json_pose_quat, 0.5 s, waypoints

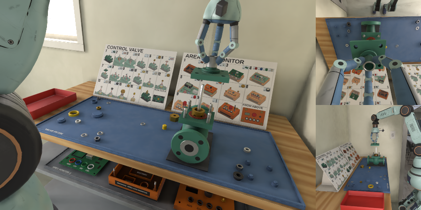R 421 -212 1166, 0 0 -100, 48 88 1, 22, tips 0 -17 145, 17 9 146, -18 11 145. Base. Camera -106 -242 1238, 86 30 -41, 36 -93 6
{"arm": {"position": [0.421, -0.212, 1.166], "rotation": [0.001, 0.250, 0.968, 0.003], "gripper": 0.022, "thumb": [0.000, -0.017, 0.145], "index": [0.017, 0.009, 0.146], "middle": [-0.018, 0.011, 0.145]}, "base": [0.000, 0.000, 0.000]}

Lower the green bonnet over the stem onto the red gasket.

{"arm": {"position": [0.409, -0.198, 1.158], "rotation": [-0.003, 0.249, 0.968, 0.004], "gripper": 0.024, "thumb": [0.000, 0.012, 0.126], "index": [-0.024, -0.009, 0.113], "middle": [0.020, -0.010, 0.113]}}
